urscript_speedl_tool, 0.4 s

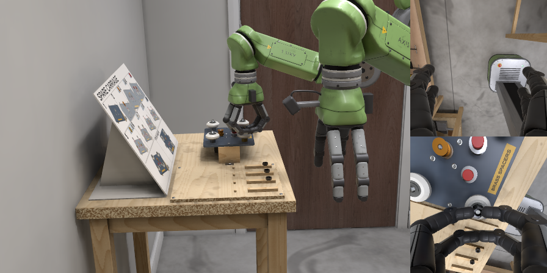R 95 435 1394, 0 100 0, 94 0 33, 7, tips 18 -12 129, 18 11 129, -18 6 126, -18 -5 126. L 203 327 800, 0 100 0, 1 0 100, 126, tips 18 74 147, 18 -74 147, -18 -74 147, -18 74 147. Base. Camera 1336, -1 30 95, 100 5 0

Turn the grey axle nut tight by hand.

speedl(in_tool([0.013, -0.034, -0.002, -0.01, -0.01, 2.08]), a=5) # right
rq_move(255) # right
set_thumb([0.000, -0.001, 0.006]) # right
set_index([0.000, 0.006, 0.010]) # right
set_middle([0.000, 0.006, 0.011]) # right
set_ring([0.000, -0.007, 0.012]) # right
speedl(in_tool([0.000, 0.000, 0.000, 0.00, 0.00, 0.00]), a=5) # left
rq_move(0) # left
set_thumb([0.000, 0.000, 0.000]) # left
set_index([0.000, 0.000, 0.000]) # left
set_middle([0.000, 0.000, 0.000]) # left
set_ring([0.000, 0.000, 0.000]) # left
set_base([0.000, 0.000, 0.000])
